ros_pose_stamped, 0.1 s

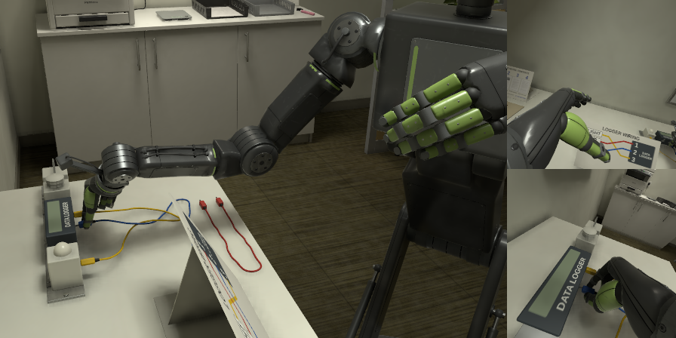R 444 -645 53, 27 -20 -94, -62 -78 -1, 1, tips 13 36 124, 16 58 126, 7 45 63, -10 43 56, -22 42 51. L 527 73 492, 4 -76 -64, -98 9 -17, 96, tips 15 12 123, 21 -106 124, 4 -106 125, -13 -107 122, -28 -104 102. Base. Camera 1120 249 719, -75 -49 -45, -56 83 2
right_pose: {position: {x: 0.4438, y: -0.6454, z: 0.0526}, orientation: {x: 0.930, y: -0.325, z: 0.165, w: 0.052}}
right_gripper: {position: 0.0006}
right_thumb: {thumb_x: 0.0131, thumb_y: 0.0356, thumb_z: 0.1237}
right_index: {index_x: 0.0158, index_y: 0.0576, index_z: 0.1258}
right_middle: {middle_x: 0.0068, middle_y: 0.0449, middle_z: 0.0627}
right_ring: {ring_x: -0.0100, ring_y: 0.0435, ring_z: 0.0556}
right_little: {little_x: -0.0219, little_y: 0.0420, little_z: 0.0505}
left_pose: {position: {x: 0.5274, y: 0.0729, z: 0.4925}, orientation: {x: 0.587, y: -0.691, z: 0.336, w: 0.255}}
left_gripper: {position: 0.0960}
left_thumb: {thumb_x: 0.0150, thumb_y: 0.0120, thumb_z: 0.1231}
left_index: {index_x: 0.0211, index_y: -0.1056, index_z: 0.1242}
left_middle: {middle_x: 0.0040, middle_y: -0.1062, middle_z: 0.1253}
left_ring: {ring_x: -0.0126, ring_y: -0.1069, ring_z: 0.1215}
left_little: {little_x: -0.0281, little_y: -0.1044, little_z: 0.1022}
base: {forward: 0.0000, left: 0.0000, turn_left: 0.000}

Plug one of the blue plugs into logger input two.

right_pose: {position: {x: 0.4470, y: -0.6460, z: 0.0530}, orientation: {x: 0.929, y: -0.324, z: 0.169, w: 0.052}}
right_thumb: {thumb_x: 0.0201, thumb_y: 0.0556, thumb_z: 0.1167}
right_index: {index_x: 0.0202, index_y: 0.0359, index_z: 0.1167}
right_middle: {middle_x: 0.0067, middle_y: 0.0450, middle_z: 0.0626}
right_ring: {ring_x: -0.0101, ring_y: 0.0437, ring_z: 0.0555}
right_little: {little_x: -0.0215, little_y: 0.0420, little_z: 0.0505}
left_pose: {position: {x: 0.5277, y: 0.0728, z: 0.4924}, orientation: {x: 0.587, y: -0.691, z: 0.336, w: 0.254}}
